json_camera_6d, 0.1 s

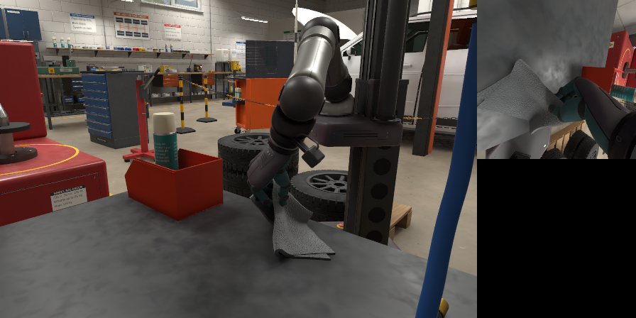R 86 89 707, 37 66 66, -91 41 10, 0, tips 20 42 124, 22 57 127, 4 53 126, -12 48 122, -28 49 109. Camera 346, 0 -97 -26
{"arm": {"position": [0.086, 0.089, 0.707], "rotation": [0.207, 0.630, -0.748, -0.905, 0.414, 0.098], "gripper": 0.000, "thumb": [0.020, 0.042, 0.124], "index": [0.022, 0.057, 0.127], "middle": [0.004, 0.053, 0.126], "ring": [-0.012, 0.048, 0.122], "little": [-0.028, 0.049, 0.109]}}

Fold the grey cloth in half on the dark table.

{"arm": {"position": [0.085, 0.083, 0.721], "rotation": [0.104, 0.591, -0.800, -0.896, 0.405, 0.183], "gripper": 0.000, "thumb": [0.018, 0.062, 0.115], "index": [0.020, 0.041, 0.121], "middle": [0.005, 0.046, 0.122], "ring": [-0.012, 0.047, 0.122], "little": [-0.028, 0.049, 0.109]}}
